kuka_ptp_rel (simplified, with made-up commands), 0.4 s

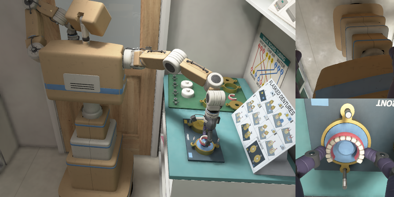R joints 60 143 -135 47 -50 61 4, -338 -645 79, 0 0 -100, 100 3 0, 53, tips 0 -35 146, 0 35 147. L joints 139 19 -80 140 -65 46 -45, 184 128 172, 0 0 -100, 0 -100 0, 126, tips 0 75 146, 0 -74 147. Torso joints 432. Base. Camera -1212 -399 895, 82 4 -57, 7 -100 4

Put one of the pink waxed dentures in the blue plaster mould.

R: PTP_REL {A1 0.73, A2 0.06, A3 0.26, A4 0.46, A5 -0.02, A6 -1.16, A7 0.22}
R: GRIP(38.6)
L: PTP_REL {A1 0.01, A2 -0.05, A3 0.00, A4 -0.03, A5 0.00, A6 0.00, A7 0.02}
